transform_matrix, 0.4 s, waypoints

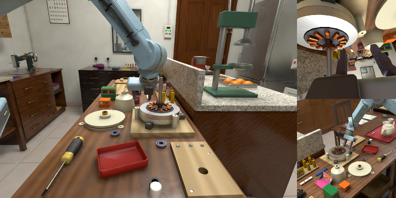R 655 -78 129, 29 46 -84, -84 54 1, 49. Base. Camera 323 -576 312, 53 79 -31, 84 -55 2
matrix: -0.464 -0.838 0.286 0.655 -0.700 0.545 0.462 -0.078 -0.543 0.014 -0.840 0.129; gripper: 0.049
base: 0.000 0.000 0.000

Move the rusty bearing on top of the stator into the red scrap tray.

matrix: -0.522 -0.787 0.330 0.711 -0.657 0.617 0.432 -0.116 -0.544 0.009 -0.839 0.145
